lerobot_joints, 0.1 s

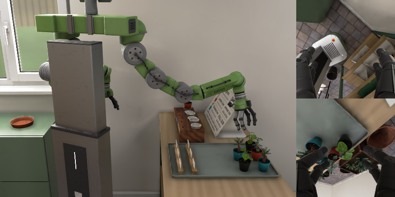R joints 53 39 8 59 122 118 109, 380 -720 145, -15 -31 -94, 91 -42 0, 76, tips 18 -46 146, 18 46 146, -18 46 146, -18 -46 146. L joints -10 -47 65 93 122 145 -77, 340 149 117, 0 0 -100, 87 -49 0, 126, tips 18 74 147, 18 -74 147, -18 -74 147, -18 74 147. Torso joints 768. Base. Camera -1218 -906 797, 86 41 -31, 43 -90 -1
{"right_j1.pos": 52.8, "right_j2.pos": 38.8, "right_j3.pos": 8.1, "right_j4.pos": 58.8, "right_j5.pos": 122.4, "right_j6.pos": 118.0, "right_j7.pos": 108.7, "right_grip.pos": 60, "right_thumb_x.pos": 18.1, "right_thumb_y.pos": -45.8, "right_thumb_z.pos": 146.4, "right_index_x.pos": 18.4, "right_index_y.pos": 46.0, "right_index_z.pos": 146.1, "right_middle_x.pos": -18.4, "right_middle_y.pos": 45.8, "right_middle_z.pos": 146.4, "right_ring_x.pos": -18.4, "right_ring_y.pos": -46.0, "right_ring_z.pos": 146.2, "left_j1.pos": -10.2, "left_j2.pos": -46.6, "left_j3.pos": 65.0, "left_j4.pos": 93.1, "left_j5.pos": 122.4, "left_j6.pos": 144.9, "left_j7.pos": -76.7, "left_grip.pos": 100, "left_thumb_x.pos": 18.4, "left_thumb_y.pos": 74.0, "left_thumb_z.pos": 146.6, "left_index_x.pos": 18.4, "left_index_y.pos": -74.0, "left_index_z.pos": 146.5, "left_middle_x.pos": -18.4, "left_middle_y.pos": -74.1, "left_middle_z.pos": 146.5, "left_ring_x.pos": -18.4, "left_ring_y.pos": 74.1, "left_ring_z.pos": 146.5, "t1.pos": 768.4, "forward.pos": 0.0, "left.pos": 0.0, "turn_left.pos": 0.0}

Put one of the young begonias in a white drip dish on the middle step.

{"right_j1.pos": 53.5, "right_j2.pos": 39.5, "right_j3.pos": 6.2, "right_j4.pos": 57.4, "right_j5.pos": 124.8, "right_j6.pos": 114.0, "right_j7.pos": 111.0, "right_grip.pos": 60, "right_thumb_x.pos": 18.1, "right_thumb_y.pos": -45.8, "right_thumb_z.pos": 146.4, "right_index_x.pos": 18.4, "right_index_y.pos": 46.0, "right_index_z.pos": 146.2, "right_middle_x.pos": -18.4, "right_middle_y.pos": 46.1, "right_middle_z.pos": 146.4, "right_ring_x.pos": -18.4, "right_ring_y.pos": -46.1, "right_ring_z.pos": 146.2, "left_j1.pos": -10.3, "left_j2.pos": -46.6, "left_j3.pos": 65.0, "left_j4.pos": 93.1, "left_j5.pos": 122.4, "left_j6.pos": 144.9, "left_j7.pos": -76.7, "left_grip.pos": 100, "left_thumb_x.pos": 18.4, "left_thumb_y.pos": 74.0, "left_thumb_z.pos": 146.6, "left_index_x.pos": 18.4, "left_index_y.pos": -74.1, "left_index_z.pos": 146.5, "left_middle_x.pos": -18.4, "left_middle_y.pos": -74.1, "left_middle_z.pos": 146.5, "left_ring_x.pos": -18.4, "left_ring_y.pos": 74.1, "left_ring_z.pos": 146.5, "t1.pos": 768.3, "forward.pos": -0.2, "left.pos": 0.0, "turn_left.pos": 0.0}
